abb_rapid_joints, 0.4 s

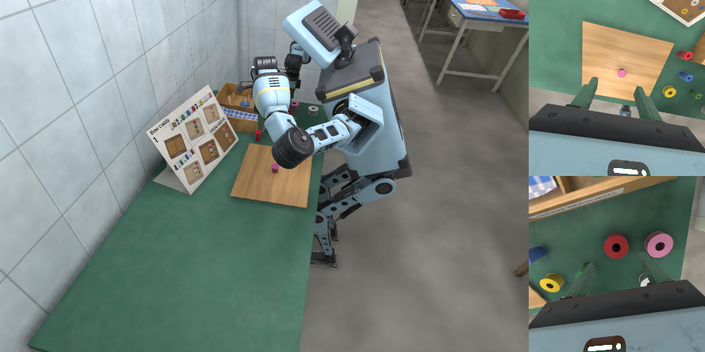R joints 141 61 -114 139 94 -79 76, 346 -241 97, -1 2 -100, -1 -100 -2, 79. L joints 140 62 -77 122 115 -111 66, 382 286 283, 0 1 -100, 1 -100 -1, 65. Torso joints 372. Base. Camera 182 1233 912, 14 -72 -68, -97 -22 3
T_ROB_R: MoveAbsJ [141.4,61.2,-113.6,139.5,94.5,-78.7,76.1], vmax, fine, tool0;
T_ROB_R: g_MoveTo 78.7;
T_ROB_L: MoveAbsJ [139.8,61.8,-76.8,121.7,115.3,-110.6,66.2], vmax, fine, tool0;
T_ROB_L: g_MoveTo 64.6;
Set_torso [372.0];
Set_base [0.0,0.0,0.0];

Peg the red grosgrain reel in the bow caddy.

T_ROB_R: MoveAbsJ [137.8,60.5,-115.1,138.7,90.1,-76.6,76.5], vmax, fine, tool0;
Set_base [0.0,0.1,0.0];
